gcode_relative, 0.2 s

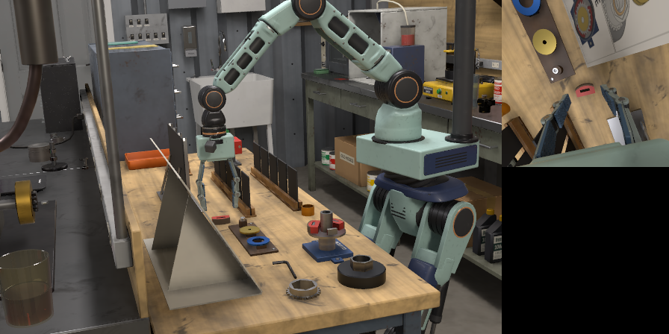R 549 -126 901, 1 4 -100, 94 -33 0, 72. Base. Camera 1286 1398 1419, -47 -85 -24, -87 49 -5

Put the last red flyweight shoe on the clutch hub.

G91 G1 X-1.0 Y0.2 Z-13.0
